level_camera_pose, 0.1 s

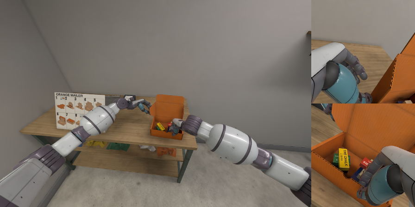R 128 624 476, -17 99 0, -2 0 100, 0, tips 22 51 153, 29 69 154, 6 66 153. L -46 567 659, 75 65 -15, -19 -1 -98, 32, tips 21 -32 153, 30 -84 155, 6 -84 154. Base. Head 5 37. Camera 1534, 0 60 80, 100 0 0
R532656369483599500498500600000t500500500i500500500m500500500 L488642415575565485481499402032t500500500i500500500m500500500 B500500500 E500500

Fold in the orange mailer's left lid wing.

R532658369484599499498500600000t502526489i500483493m500495498 L494642412579559484481499402029t500497500i500502500m500501500
